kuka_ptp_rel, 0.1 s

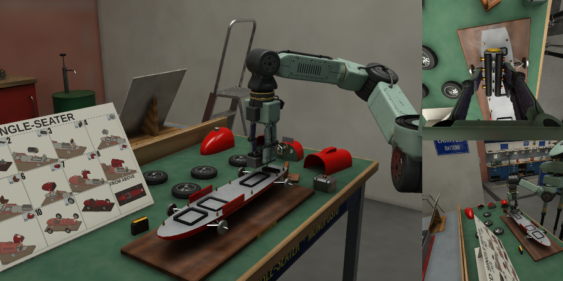R joints 59 110 -69 114 116 -100 -21, 627 19 129, 0 0 -100, -99 14 0, 42. Torso joints 607. Base. Camera 45 1001 508, 58 -76 -29, -80 -60 -1

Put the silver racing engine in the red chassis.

PTP_REL {A1 -2.65, A2 -0.80, A3 0.53, A4 0.34, A5 -0.11, A6 -0.51, A7 0.07}
GRIP(31.8)
